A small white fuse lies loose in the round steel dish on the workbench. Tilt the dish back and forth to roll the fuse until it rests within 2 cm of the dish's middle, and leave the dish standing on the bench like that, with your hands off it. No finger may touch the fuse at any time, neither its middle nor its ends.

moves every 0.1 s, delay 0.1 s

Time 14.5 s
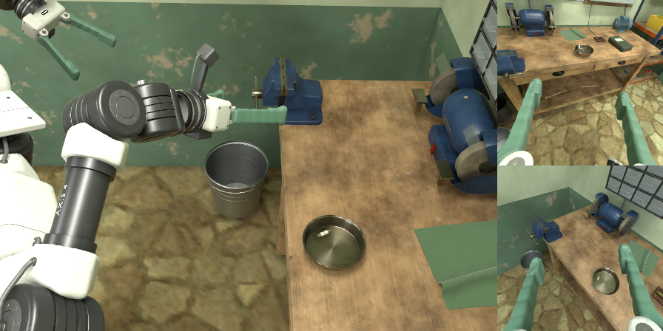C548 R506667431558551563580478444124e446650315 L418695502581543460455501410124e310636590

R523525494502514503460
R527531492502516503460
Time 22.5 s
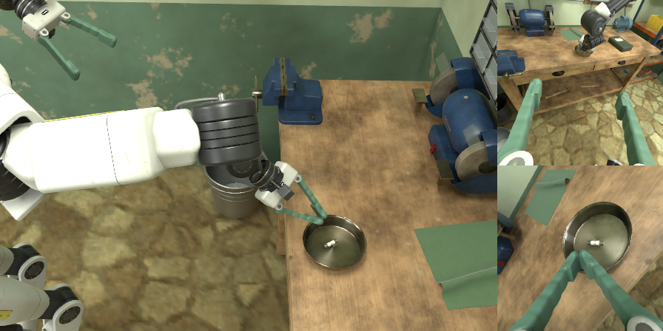C548 R550758435575564483445546430000e495652401 L418695501581543460455501410124e310636590

R488477503500500500540
R481468506500500500540e494474506
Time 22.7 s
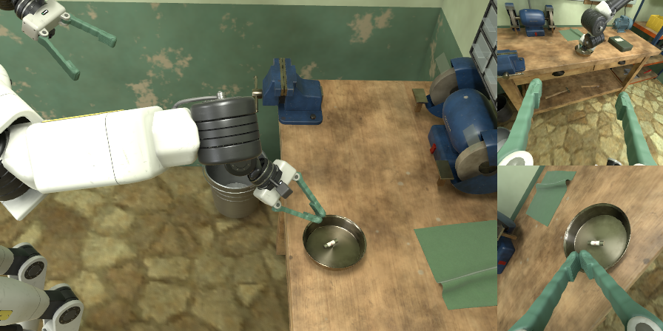C548 R548755435575564484445546430000e495651401 L418695502581543460455501410124e310636590

R476465506500500500540e490464514
R472463506499500500540e486458521
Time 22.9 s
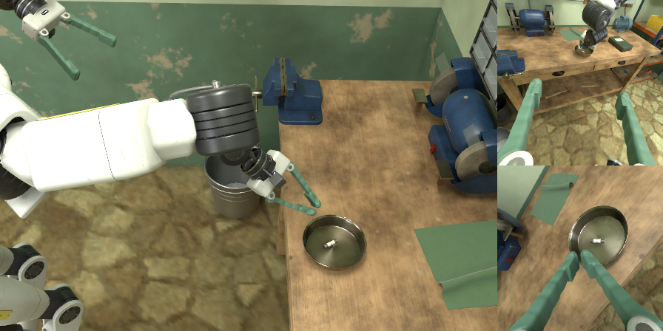C548 R544748437575564484446546430010e494646401 L418695502581543460455501410124e310636590

R471465505499501500540e485462520
R476470505499501500540e485467518
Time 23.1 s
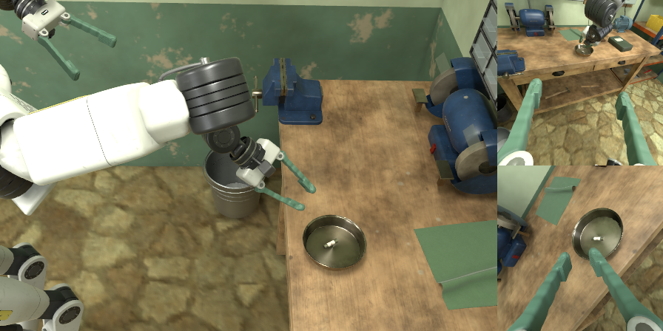C548 R538740438575564484446546429038e491637405 L418695502581543460455501410124e310636590

R482478503499501500540e486472516
R490487501500501500530e490482511
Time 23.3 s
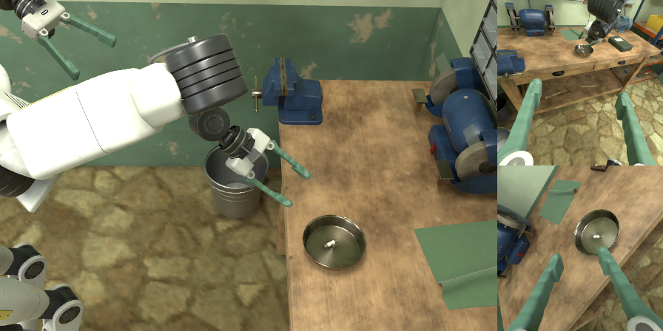C548 R532733439575564484446546429074e487627410 L418695502581543460455501410124e310636590

hold
R500501500
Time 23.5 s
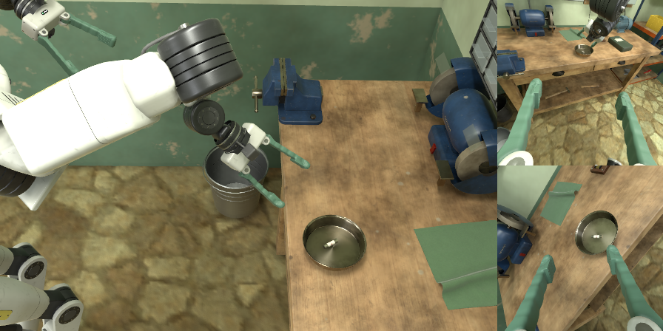C548 R531732439575564484446546430090e486626411 L417695502581543460455501410124e310636590

hold
hold
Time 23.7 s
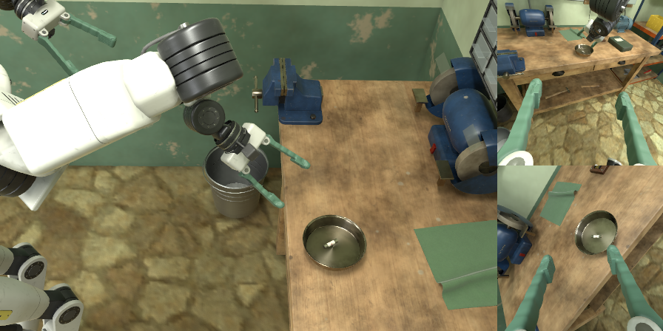C548 R531732439575564484445546430090e486626411 L418695502581543460455501410124e310636590

hold
hold
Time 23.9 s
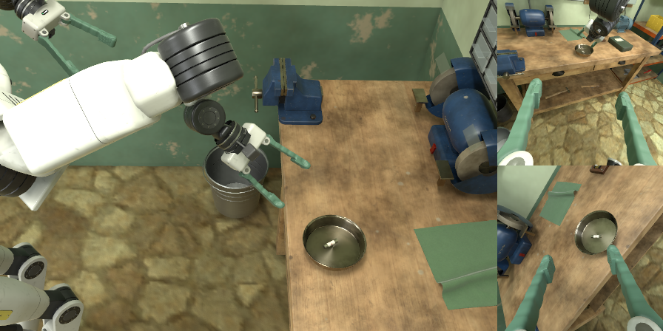C548 R531732439575564483445546430090e486626411 L418695502581543460456501410124e310636590

hold
hold
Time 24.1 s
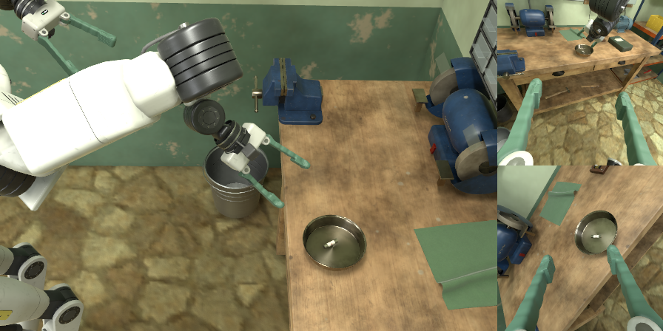C548 R531732439575564483445546430090e486626411 L418695502581543460455501410124e310636590

hold
hold
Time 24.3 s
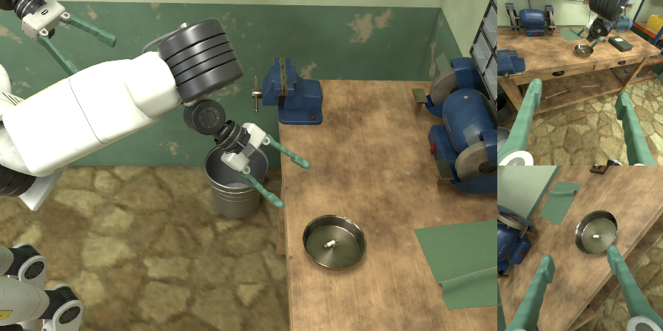C548 R531732439575564483445546430090e486626411 L418695502581543460456501410124e310636590

hold
hold
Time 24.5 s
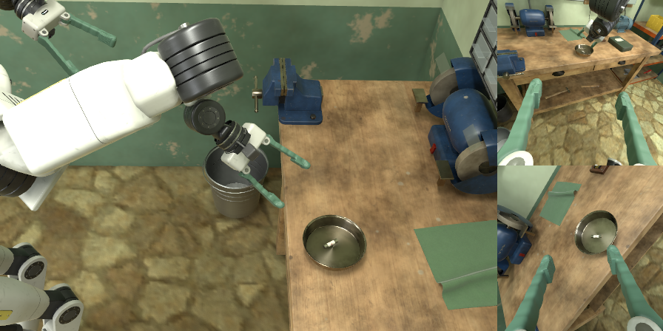C548 R531732439575564483445546430090e486626411 L418695502581543460456501410124e310636590

done
